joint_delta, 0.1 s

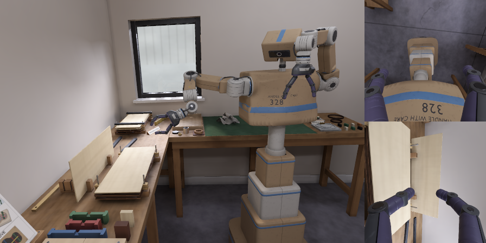R joints 76 133 -98 132 -44 -68 158, 91 -758 291, 12 -91 -41, -7 -42 91, 37, tips 0 -27 146, 0 27 146. L joints 163 -19 -128 78 -9 77 -45, 280 -51 466, 0 0 -100, 0 -100 0, 126, tips 0 75 146, 0 -74 147. Torso joints 618. Base. Camera 1313 -701 688, -95 8 -29, 9 99 -5

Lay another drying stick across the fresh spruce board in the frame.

R499498498497503500498501t500500500i500500500 L499498500497500501500500 B502497499
